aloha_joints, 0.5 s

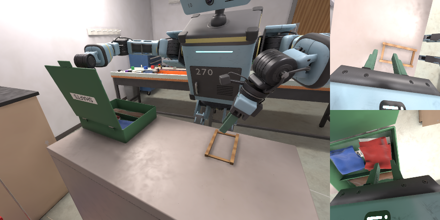R joints 138 74 -120 90 96 -80 14, 483 -520 126, 2 0 -100, -1 -100 0, 31. L joints 122 46 -100 108 106 -63 -33, 486 129 151, -1 -42 -91, -100 1 0, 41. Torso joints 415. Base. Camera 943 169 420, -78 -45 -44, -48 88 -5
[2.134, 0.800, -1.738, 1.877, 1.857, -1.092, -0.585, 0.37, 2.402, 1.285, -2.091, 1.566, 1.670, -1.404, 0.252, 0.28, 0.415, 0.000, 0.000, 0.000]

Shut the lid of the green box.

[2.133, 0.800, -1.738, 1.876, 1.857, -1.092, -0.585, 0.37, 2.478, 1.307, -2.015, 1.738, 1.642, -1.473, 0.411, 0.36, 0.415, 0.000, 0.000, 0.000]
